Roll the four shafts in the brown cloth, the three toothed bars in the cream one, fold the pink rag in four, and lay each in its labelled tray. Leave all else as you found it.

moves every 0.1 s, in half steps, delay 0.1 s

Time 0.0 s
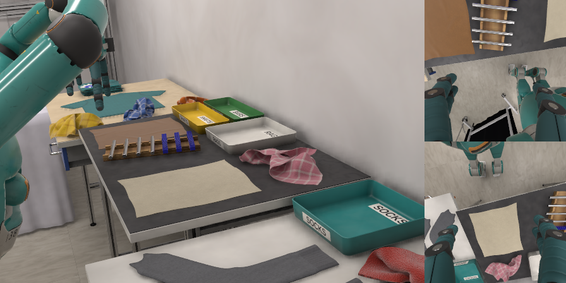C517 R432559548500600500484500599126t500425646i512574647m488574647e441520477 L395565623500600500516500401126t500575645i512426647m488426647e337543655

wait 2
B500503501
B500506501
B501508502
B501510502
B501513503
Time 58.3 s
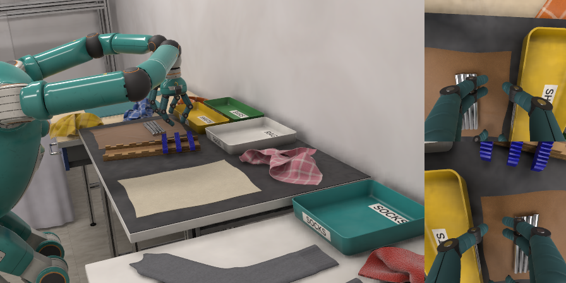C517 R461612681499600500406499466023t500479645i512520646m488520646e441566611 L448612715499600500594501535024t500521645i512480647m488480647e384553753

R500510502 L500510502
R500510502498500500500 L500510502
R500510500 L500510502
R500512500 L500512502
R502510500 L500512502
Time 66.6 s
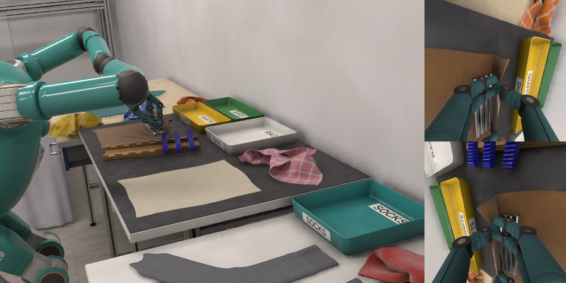C517 R446610676556580520424559472000t500498644i512504647m488499645e441565596 L434611710556580521575440527000t500504644i512496647m488495647e373547765

R478508490506502480500 L476510493506498480500
R478510490505502483500 L478510492506500482500
R478512490505500485500 L478512494507500484500
R480512490505500485500 L478514494505500487500
R484512491504500489500 L482510494504500489500
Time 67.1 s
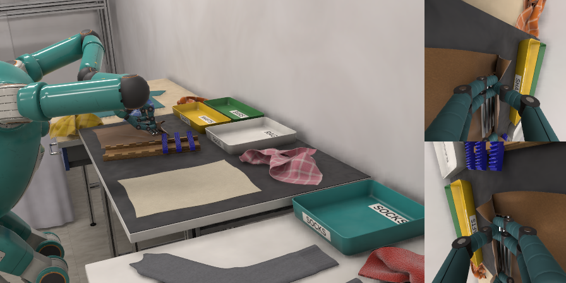C517 R440612674569568525436573476000t500498644i512504647m488499645e441568598 L428613707569568525564427523000t500504644i512496647m488495647e376550763

R489508494503500493500 L487508497502500491500
R495504497501502496500
hold
R500500500
hold
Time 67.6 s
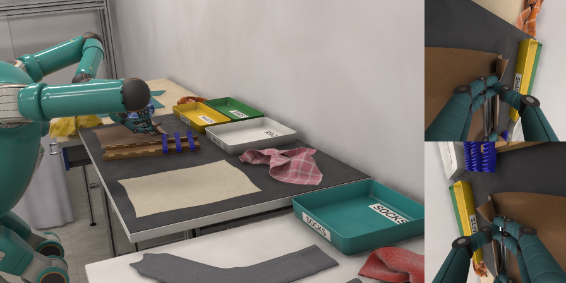C517 R438613673573564526440577478000t500498644i512504647m488499645e441571600 L426614706573564526560423522000t500504644i512496647m488495647e378552762

hold
hold
hold
hold
hold
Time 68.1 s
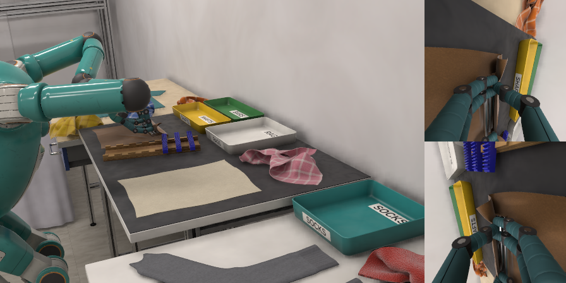C517 R438613673573564526440577478000t500498644i512504647m488499645e441571600 L426614706572564526560423522000t500504644i512496647m488495647e378552762

hold
hold
hold
R500498498t500525483 L498498500502500502500i500524486m500524486
R498494498498500502500t500516490i500484491m500491494 L496494501t500483489i500516491m500516491
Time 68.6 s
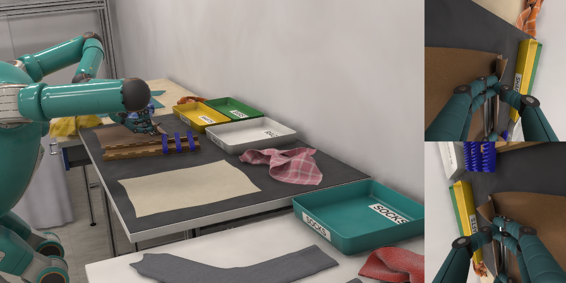C517 R438613673572564526440577478000t500498644i512504647m488499645e441571600 L426614706572564526560423522000t500504644i512496647m488495647e378552762

R496492499t500497498i500501497m500507500 L494492499t500501498i500499497m500499497
R496492499t500483501i500513499m500517502 L494494499t500515501i500487499m500487499
R495492497500500500500t500480502i500515499m500520502 L494494499t500518502i500484500m500485500
R495494497t500480503i500515500m500519503 L495494497t500516502i500486501
Rt500493501i500507501m500508501 L498496498t500506501i500494501m500495501
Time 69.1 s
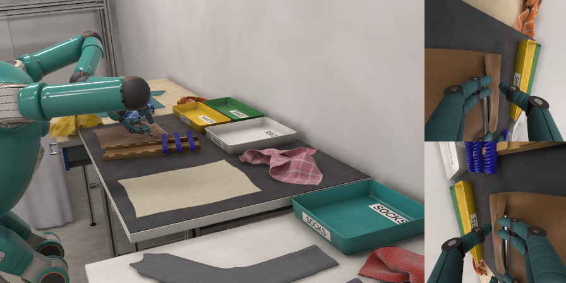C517 R437611672572565525439576478015t500483645i512516646m488515646e441570600 L424613706572564527560423522017t500518645i512484646m488484646e378551761

Ri500502501
Rt500502500 Lt500499500
Ri500498500m500499500 L500500500t500499500
Ri500499500
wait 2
R487488497498498509500e499472496 L489490496498500509500
R476478493494498518500e497450496 L478482492494500518500
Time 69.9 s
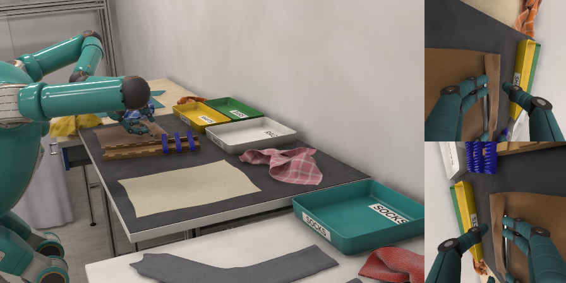C517 R437611672572565525439576478022t500480645i512519647m488519647e441569600 L424612706572564527560423522023t500520646i512480647m488481647e378550761

R469474488491500524500e495450495 L469476490491500524500e479462506
R467476487490500529500 L465476489490500531500e477464509
R467478487488500531500 L467476487489500533500e479472508
R469480488487500533500 L469480488489500533500e482482510
R471484490489500533500 L471484490489500533500e483482508
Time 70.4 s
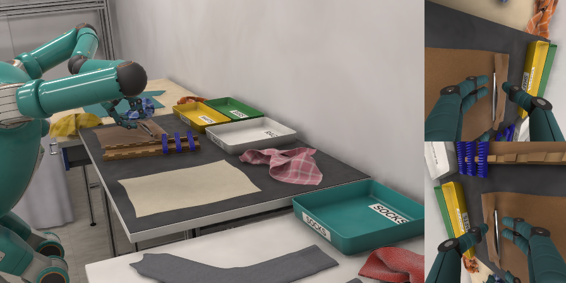C517 R428606669555581520424559472022t500480645i512519647m488519647e440559598 L416607703555581520576441527023t500520646i512480647m488481647e373543763

R473488487489500533500 L471488490489500533500e489490504
R471490488489500533500 L469490488489498533500
R469496488489500533500 L467498487489498533500
R465504487488500531500 L464502485489500533500
R462508484488500531500 L460506486489500533500
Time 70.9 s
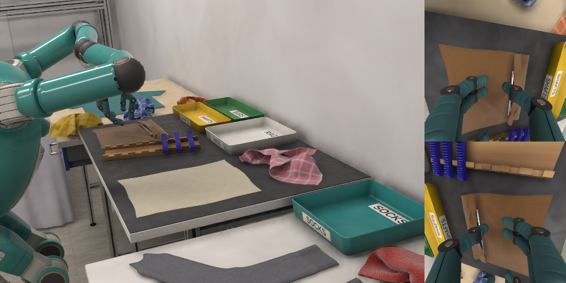C517 R419603666528595511410530467022t500480645i512519647m488519647e440557596 L407604699528595511589470533023t500520646i512480647m488481647e370541765

R457512482487500533500 L458512484489500533500
R458516484488500531500 L458516484488500531500
R467514489491500524500 L467514487491500524500
R478512490493500516500 L478512492495500517500
R489506494498500509500 L489508496498500509500
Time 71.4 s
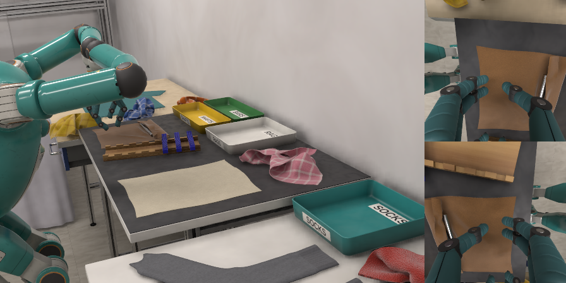C517 R408606662501600500406501466022t500480645i512519647m488519647e440560596 L396607695501600500594499534023t500520646i512480647m488481647e371545766

hold
hold
hold
R500502500i500499500 L498502502t500497499i500502499m500503499
R496506499t500508497i500494498m500494498 L495504503t500487496i500510497m500510497
R494508499t500503500i500497500m500497500 L493506506t500497499i500503499m500503499
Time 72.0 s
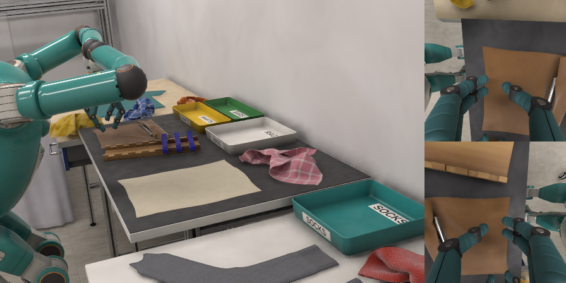C517 R407607661497600499406497466022t500480645i512519647m488519647e441561596 L394608695497600499594503534022t500520646i512481647m488481647e372546766

R494508499t500506498i500495498m500495498 L493506506t500488495i500510497m500509497e493496506
R493508497t500498502i500500501m500501501 L493508506t500502501i500498501m500498501
R493510497t500505499i500496499m500496499 L493508504t500494498i500504499m500504499
R496510499t500498501i500501501m500501501 L493508504t500506503i500496502m500496502
R496510499t500506498i500496499m500496499 L495508505
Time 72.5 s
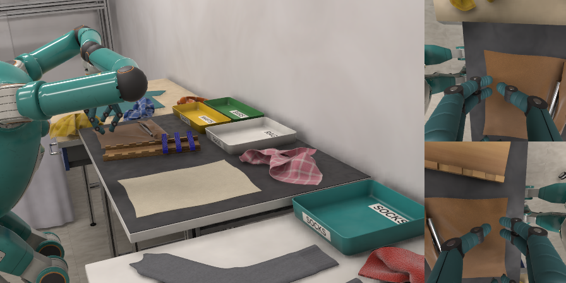C517 R405609660498600499406498466012t500485645i512515646m488515646e441563596 L392610696497600499594503534006t500511643i512488645m488488645e370546767

R496510499t500498501i500501501m500501501 L495510505
R494510499 L495510503t500503501
R496510499i500502501m500502501 L495510503
R498510498 L495510503
R498510498 L496510503
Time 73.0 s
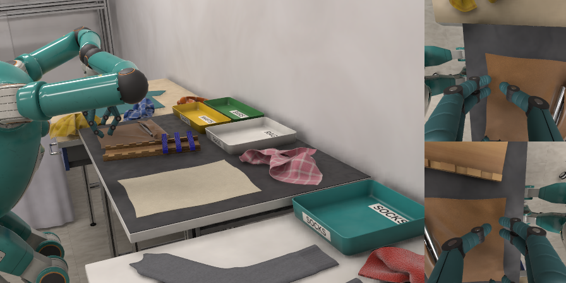C517 R404612660498600499406498466012t500485645i512514646m488514646e441564596 L391613697497600499594503534014t500516645i512485646m488485646e369547768

R498510498e498500502 L498510500
R498512500e498496502 L498512500
R498512500e500502500 L498512500
R500510498 L498512500
R500510498 L498510500
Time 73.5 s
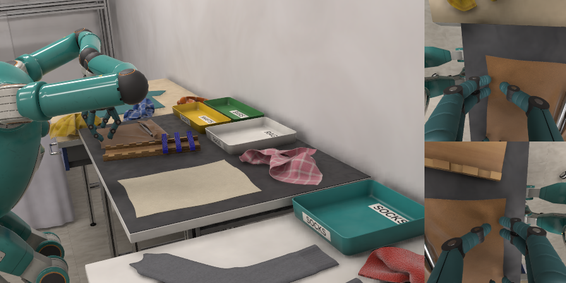C517 R403615660498600499406498466013t500484645i512515647m488515646e441565596 L390616697497600499594503534014t500516645i512485646m488485646e370549769

R500510500 L500510500
R498508500 L500508500
hold
hold
hold
